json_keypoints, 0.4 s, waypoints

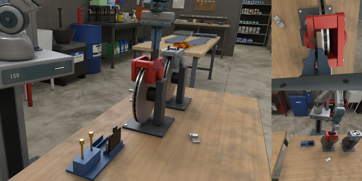R 591 265 1070, -1 0 -100, -96 -27 1, 4. Base. Camera 1093 -480 1195, -58 75 -32, 78 63 5
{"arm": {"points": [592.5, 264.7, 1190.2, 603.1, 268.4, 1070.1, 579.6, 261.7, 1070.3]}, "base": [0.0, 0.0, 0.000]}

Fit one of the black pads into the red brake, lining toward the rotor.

{"arm": {"points": [592.7, 264.8, 1157.9, 601.1, 267.7, 1037.8, 581.9, 262.2, 1038.0]}}
